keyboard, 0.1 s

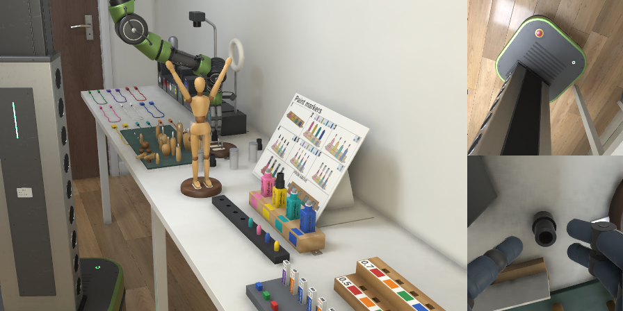R -69 639 2099, 1 100 -7, 17 -7 -98, 37, tips 0 -28 145, 12 26 146, -12 26 147. L -833 453 2051, 0 100 0, 80 0 60, 126, tips 0 75 145, 12 -74 147, -12 -74 147. Base. Camera 697, 0 34 94, 100 -1 0

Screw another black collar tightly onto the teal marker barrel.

R> f6
